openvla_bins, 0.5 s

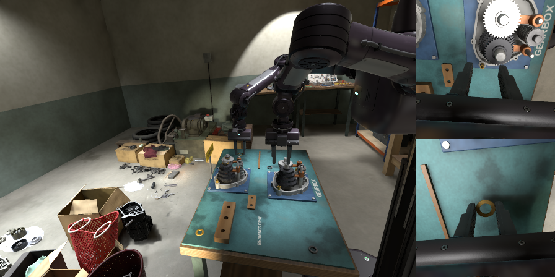R 164 71 1053, 9 93 35, -96 0 26, 29. L 272 82 766, 10 93 36, 95 2 -32, 38. Base. Camera 508, -10 -93 -35

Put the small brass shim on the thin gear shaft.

165 118 43 128 128 128 46 56 179 87 128 125 127 89 128 128 128
